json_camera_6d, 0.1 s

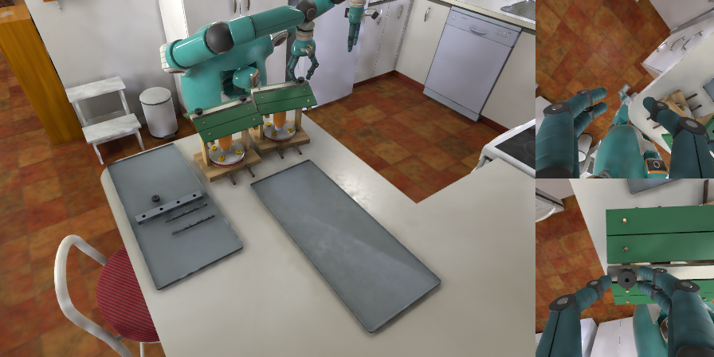R 128 -383 1285, 0 73 68, -94 23 -24, 36, tips 0 -27 145, 12 26 147, -12 26 147. L 336 -541 1372, 1 72 69, -29 66 -69, 50, tips 0 34 146, 12 -33 146, -12 -33 146. Base. Camera 874, 0 -72 -69
{"right": {"position": [0.128, -0.383, 1.285], "rotation": [0.337, 0.643, -0.687, -0.942, 0.233, -0.243], "gripper": 0.036, "thumb": [0.000, -0.027, 0.145], "index": [0.012, 0.026, 0.147], "middle": [-0.012, 0.026, 0.147]}, "left": {"position": [0.336, -0.541, 1.372], "rotation": [0.956, 0.196, -0.217, -0.292, 0.662, -0.690], "gripper": 0.050, "thumb": [0.000, 0.034, 0.146], "index": [0.012, -0.033, 0.146], "middle": [-0.012, -0.033, 0.146]}, "base": [0.000, 0.000, 0.000]}

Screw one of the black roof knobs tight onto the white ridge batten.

{"right": {"position": [0.127, -0.384, 1.286], "rotation": [0.745, 0.457, -0.486, -0.667, 0.509, -0.544], "gripper": 0.036, "thumb": [0.000, -0.027, 0.145], "index": [0.012, 0.027, 0.146], "middle": [-0.012, 0.026, 0.147]}, "left": {"position": [0.336, -0.541, 1.372], "rotation": [0.956, 0.196, -0.217, -0.292, 0.662, -0.691], "gripper": 0.050, "thumb": [0.000, 0.034, 0.146], "index": [0.012, -0.033, 0.146], "middle": [-0.012, -0.032, 0.146]}, "base": [0.000, 0.000, 0.000]}
